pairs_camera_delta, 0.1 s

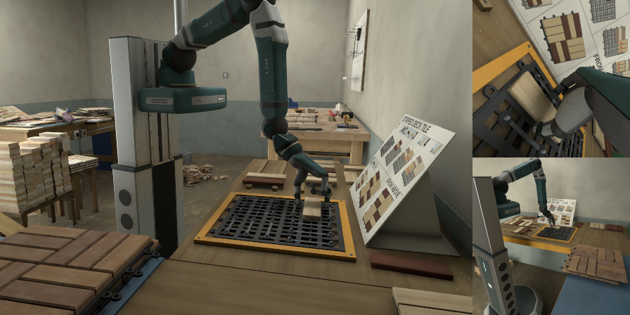R 211 125 949, -7 99 -9, 97 4 -24, 35, tips 15 12 124, 15 81 126, 6 44 73. Base. Camera 366, 0 -98 -22

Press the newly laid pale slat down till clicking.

position x=+1 y=-10 z=-3 rotation rx=-0.2 ry=+0.1 rz=+0.1 grip=+1 thumb thumb_x=+0 thumb_y=+1 thumb_z=+0 index index_x=+0 index_y=+0 index_z=+0 middle middle_x=+0 middle_y=+0 middle_z=+1
